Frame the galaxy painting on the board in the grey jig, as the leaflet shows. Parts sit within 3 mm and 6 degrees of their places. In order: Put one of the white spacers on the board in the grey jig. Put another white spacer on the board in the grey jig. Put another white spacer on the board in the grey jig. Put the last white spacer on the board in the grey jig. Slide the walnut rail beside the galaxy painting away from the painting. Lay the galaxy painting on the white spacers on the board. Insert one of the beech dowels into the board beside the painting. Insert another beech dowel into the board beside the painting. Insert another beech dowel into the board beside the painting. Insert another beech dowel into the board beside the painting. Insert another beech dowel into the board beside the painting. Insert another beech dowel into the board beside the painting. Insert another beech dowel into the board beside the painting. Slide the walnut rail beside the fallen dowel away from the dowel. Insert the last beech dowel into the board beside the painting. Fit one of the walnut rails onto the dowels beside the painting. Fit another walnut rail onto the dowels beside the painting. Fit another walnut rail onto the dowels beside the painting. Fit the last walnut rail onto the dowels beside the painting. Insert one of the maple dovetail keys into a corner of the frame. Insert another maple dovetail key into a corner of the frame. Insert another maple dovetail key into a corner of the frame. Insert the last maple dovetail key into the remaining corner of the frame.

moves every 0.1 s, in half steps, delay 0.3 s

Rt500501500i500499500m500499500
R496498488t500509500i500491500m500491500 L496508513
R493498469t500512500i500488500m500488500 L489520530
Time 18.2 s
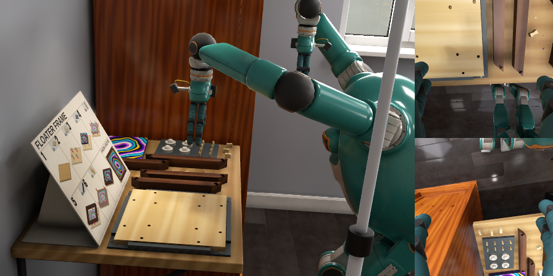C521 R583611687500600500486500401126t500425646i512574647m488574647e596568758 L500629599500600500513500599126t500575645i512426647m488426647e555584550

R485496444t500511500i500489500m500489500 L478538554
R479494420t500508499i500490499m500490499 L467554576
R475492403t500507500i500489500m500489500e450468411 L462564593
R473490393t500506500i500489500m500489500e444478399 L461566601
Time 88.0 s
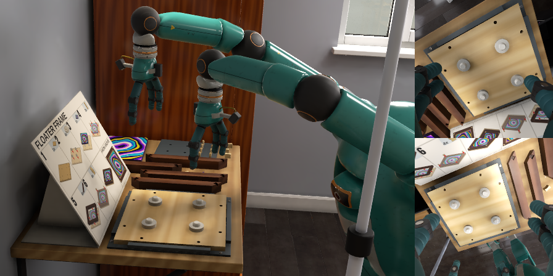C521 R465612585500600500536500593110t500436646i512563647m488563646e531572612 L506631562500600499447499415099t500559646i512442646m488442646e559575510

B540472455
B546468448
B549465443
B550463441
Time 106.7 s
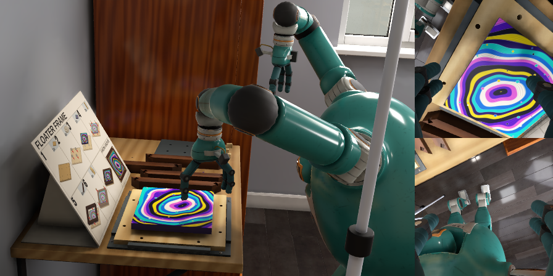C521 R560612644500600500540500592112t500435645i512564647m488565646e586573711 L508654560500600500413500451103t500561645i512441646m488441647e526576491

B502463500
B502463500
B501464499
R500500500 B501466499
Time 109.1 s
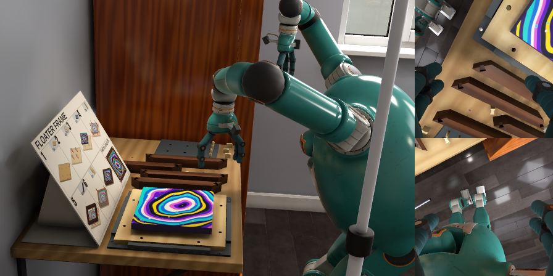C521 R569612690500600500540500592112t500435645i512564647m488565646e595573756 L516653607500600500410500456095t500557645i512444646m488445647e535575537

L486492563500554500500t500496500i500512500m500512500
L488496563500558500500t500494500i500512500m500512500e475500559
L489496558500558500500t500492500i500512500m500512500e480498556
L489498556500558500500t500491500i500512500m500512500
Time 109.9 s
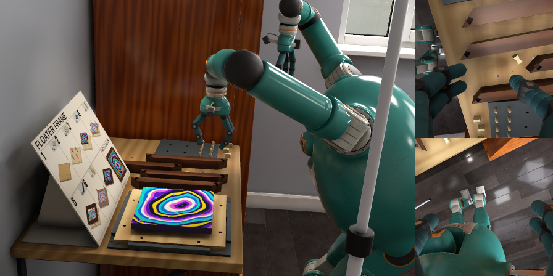C521 R569612690500600500540500592112t500435645i512564647m488565646e595573756 L511649631501600499404501528048t500539645i512473647m488473647e525574558

L490500550500558500500t500489500i500504500m500504500
L490502552500560500500t500498499i500503499m500504499e489514548
L490506552502560500500t500487496i500513496m500513496e491514548
L490508550502558500500t500496500i500501500m500501500
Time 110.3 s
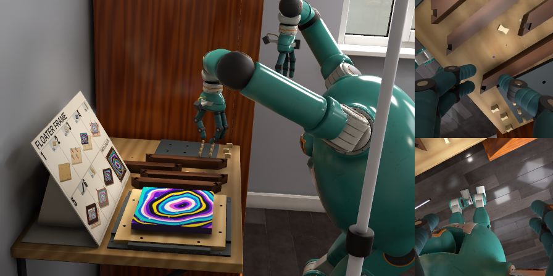C521 R569612690500600500540500592112t500435645i512564647m488565646e595573756 L508649642500600500425500567025t500524645i512483647m488482647e521578568

L488512551500558500500t500498501i500498501
L488516552500560502500t500501501i500497501m500498501
L490522552500560502500t500500501i500497501m500497501
L491532548500558500500
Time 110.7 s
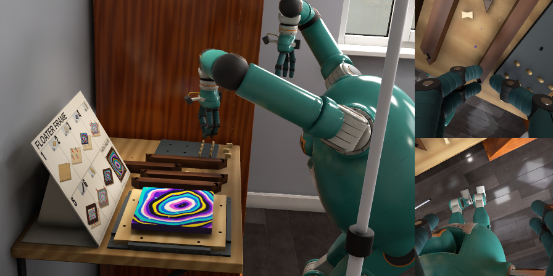C521 R569612690500600500540500592112t500435645i512564647m488565646e595573756 L506650653501600500461500592009t500516644i512489645m488489645e519581579

L491544544500554500500
L491550536502548500500
L494550527502542500500i500499500
L496544515500532502500
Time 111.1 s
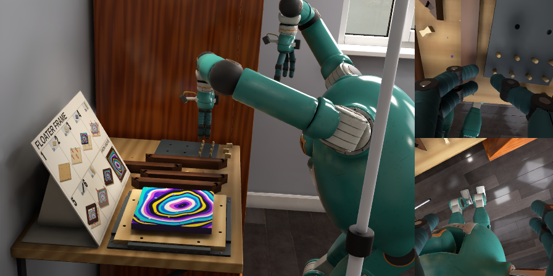C521 R569612690500600500540500592112t500435645i512564647m488565646e595573756 L504656664500600499504501600014t500517645i512485646m488485647e517588590

L499538506500522502500
L500522502
hold
L500500500500500500500
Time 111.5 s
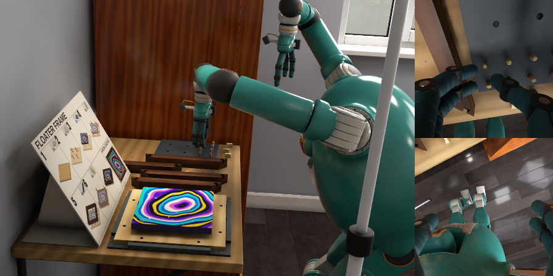C521 R569612690500600500540500592112t500435645i512564647m488565646e595573756 L502666669500600499532501595014t500516645i512485647m488485647e516596596

hold
L500502500
L500512500
L500524500e500504502
L502528500
L502524500
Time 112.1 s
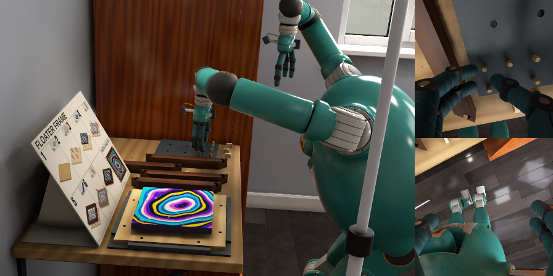C521 R569612690500600500540500592112t500435645i512564647m488565646e595573756 L502668669500600500534500594014t500516645i512484647m488485647e516598597

hold
L500504500
hold
hold
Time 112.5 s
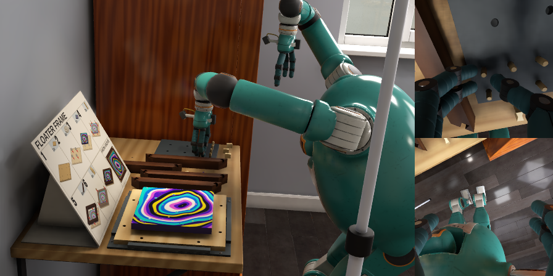C521 R569612690500600500540500592112t500435645i512564647m488565646e595573756 L503673669500600500534500594014t500516645i512484647m488485647e516599597

Lt500496500i500505500m500505500
hold
Lt500496500i500505500m500505500
Lt500496500i500505500m500505500
Lt500496500i500505500m500505500
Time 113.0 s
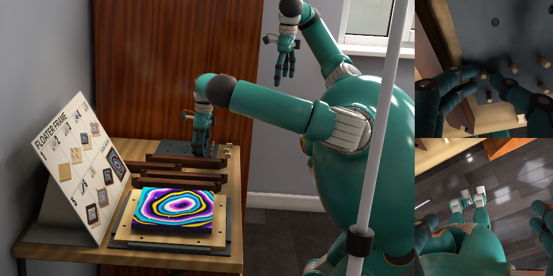C521 R569612690500600500540500592112t500435645i512564647m488565646e595573756 L503674669500600500534500594011t500515645i512486647m488486647e516600597

Lt500496500i500505500m500505500
Lt500499500i500501500m500501500
Lt500497498i500503498m500502498
Lt500494497i500506497m500504498
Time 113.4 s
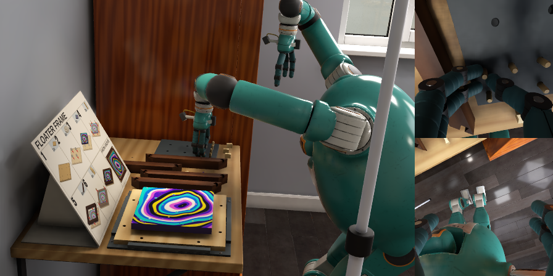C521 R569612690500600500540500592112t500435645i512564647m488565646e595573756 L503674669500600500534500594001t500510645i512491647m488492647e516600597

Lm500504498
L500490498500498500500t500494498i500507498
L498468498500496500500i500507497m500502499
L491448481500482500500i500508497
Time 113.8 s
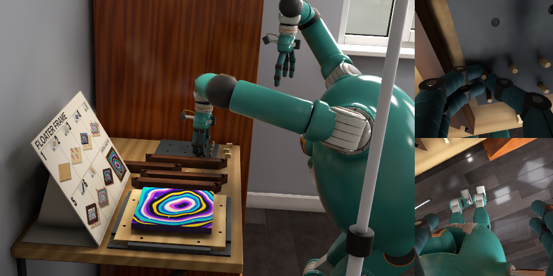C521 R569612690500600500540500592112t500435645i512564647m488565646e595573756 L503674669500600500534500594000t500509645i512491647m488496645e516600597

L480438452500462500500
L470444424500444500500
L461462403500428500500
L457482395500420498500
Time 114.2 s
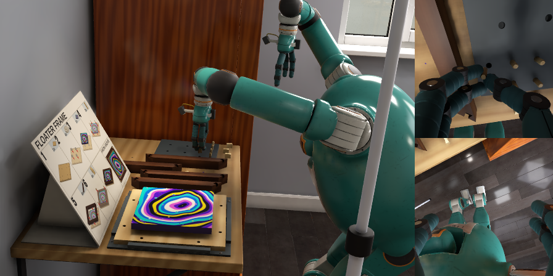C521 R569612690500600500540500592112t500435645i512564647m488565646e595573756 L501666666500600500525500597000t500508645i512491647m488497645e516596595

L458494397500418498500e507482412
L461500403500418500500e510486422
L464500411500418500500e512490431
L464502412498416500500e513492439
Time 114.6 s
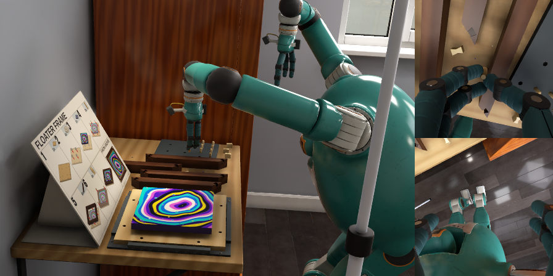C521 R569612690500600500540500592112t500435645i512564647m488565646e595573756 L493659645500600500471500596000t500508645i512491647m488497645e516590577

L465496416498416500500e515490443
L467500418500416500500e516496445
L467504416500416500500e516498449
L465500418500418500500e517496455
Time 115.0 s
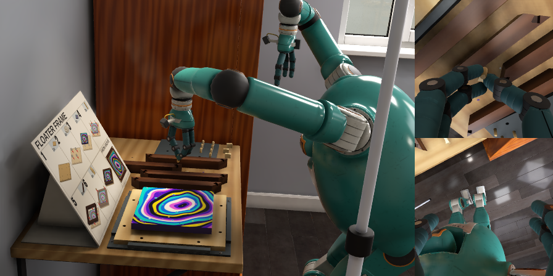C521 R569611690500600500540500592112t500435645i512564647m488565646e595573756 L486659625500600500421500561000t500508645i512491647m488497645e518587561

L465498420500418500500
L467498420500418500500
L467500418498416500500
L465500416498416500500
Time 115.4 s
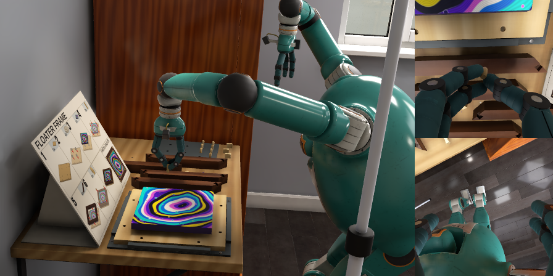C521 R569612690500600500540500592112t500435645i512564647m488565646e595573756 L478659607500600501400500503000t500508645i512491647m488497645e522586550

L464500414500416500500
L464500412500418500500e514500474
L464500411500418500500e513500478
L461502405500418500500e509502482
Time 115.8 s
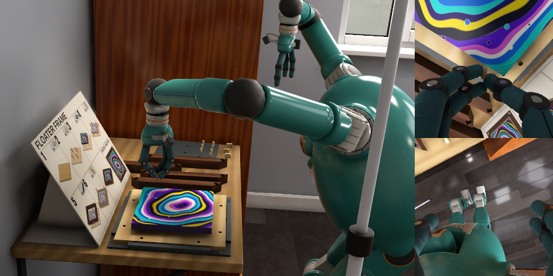C521 R569612690500600500540500592112t500435645i512564647m488565646e595573756 L471659589500600500417500444000t500508645i512491647m488497645e526587542

L458506397498418500500e507512483
L455512396498420500500e502518488
L460528397500428500500e493522495
L467538416500444500500e490526500
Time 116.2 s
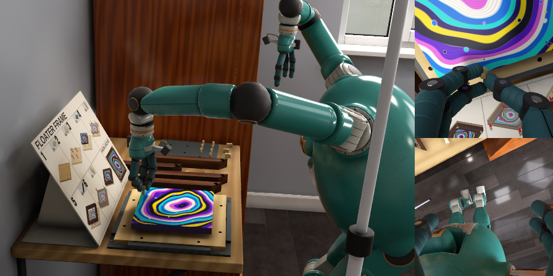C521 R569612690500600500540500592112t500435645i512564647m488565646e595573756 L465659572500600501458501409000t500508645i512491647m488497645e529588536

L480546450498466500500i500509496
L491536481498482500500
L497518496
hold
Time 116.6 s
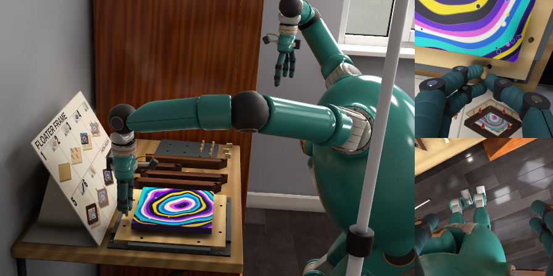C521 R569612690500600500540500592112t500435645i512564647m488565646e595573756 L456666549501600501513501401000t500508645i512491647m488497645e528592535

L500500500
hold
L500500500506500499500
L498500500513500494500
L498502498513500492500
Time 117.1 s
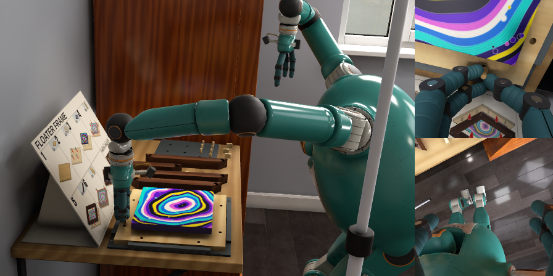C521 R569612690500600500540500592112t500435645i512564647m488565646e595572756 L455669548501600500518500402000t500508645i512492647m488497645e527595535

hold
L500504500
L500506500
L500508500
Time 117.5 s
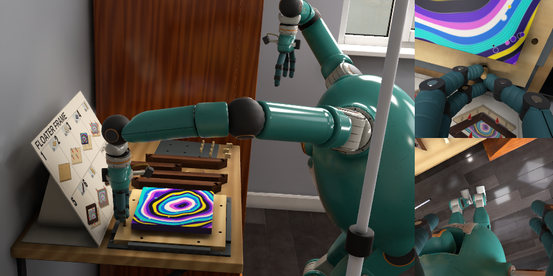C521 R569612690500600500540500592112t500435645i512564647m488565646e595572756 L455669548504600507518506402000t500508645i512492647m488497645e526597536

L500506500
L500504500
L500502500
hold
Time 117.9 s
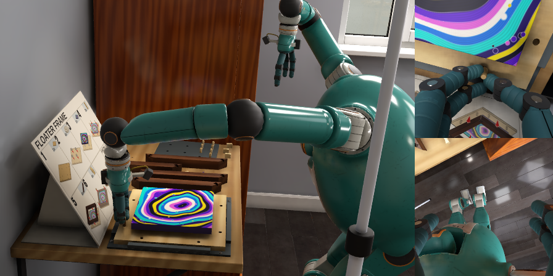C521 R569612690500600500540500592112t500435645i512564647m488565646e595572756 L455671548504600507518506402000t500508645i512492647m488497645e525598536

hold
Lt500498499i500505498
Lt500499500i500500501m500501500
Lt500502500i500498500m500498500
Lt500503500i500497500m500496500
Lt500504500i500496499m500495500
Lt500506500i500495499m500492501
Lm500492501
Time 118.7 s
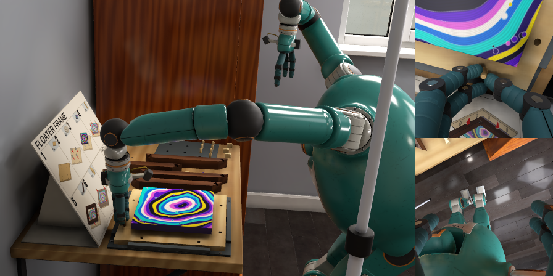C521 R569612690500600500540500592112t500435645i512564647m488565646e595572756 L455671548504600507518506402000t500509645i512490648m488497645e525598536

Lm500493501
Lm500496501
hold
L500496500m500499501
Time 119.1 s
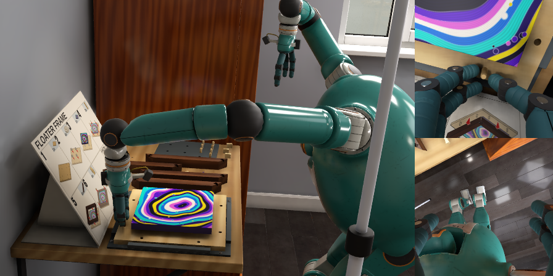C521 R569612690500600500540500592112t500435645i512564647m488565646e595572756 L455671548504600507518506402008t500514645i512486646m488491645e525598536

L500488500
L499480496507500503500
L499480492517502505500
L500488484525504506500
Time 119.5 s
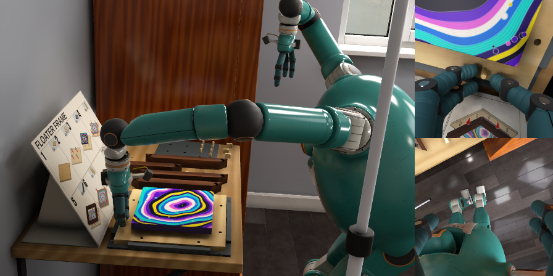C521 R569612690500600500540500592112t500435645i512564647m488565646e595572756 L455671548504600507518506402013t500516645i512485646m488486646e525598536

L499496478528504508500
L497500478528502508500
L497502482528504508500
L498506488521502507500
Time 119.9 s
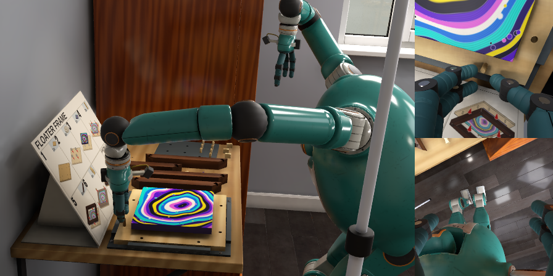C521 R569612690500600500540500592112t500435645i512564647m488565646e595572756 L455667547501598518516518403014t500516645i512485646m488485647e528598532

L499508494511500504500
L500510498
L500510498
L500512498
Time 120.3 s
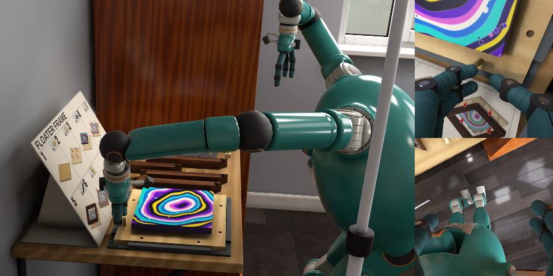C521 R569612690500600500540500592112t500435645i512564647m488565646e595572756 L454667543496593536512536408014t500516645i512485646m488485647e530602528

L500514498
L500518498i500501501
L500520498
L500520500i500502501
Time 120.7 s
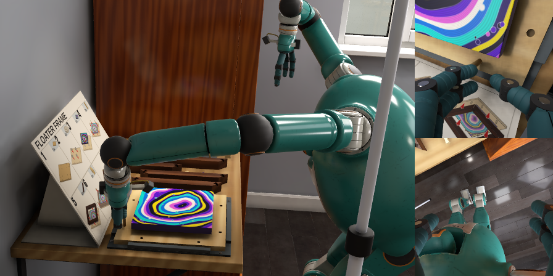C521 R569612690500600500540500592112t500435645i512564647m488565646e595572756 L454669543495593537512538408014t500516645i512484646m488485647e530603527

L501522504i500503501
L499522506
L499522506i500504501
L500524502i500504501
